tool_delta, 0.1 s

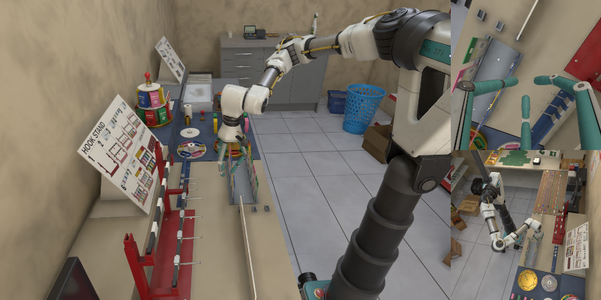R 4 610 784, -9 100 0, -99 -9 -5, 32, tips 0 -22 199, 20 11 200, -19 11 200. Base. Camera 760, 0 55 83, 100 0 0

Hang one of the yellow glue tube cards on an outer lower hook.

R445477509501501500501t500499500i500499500m500500500 B500500500
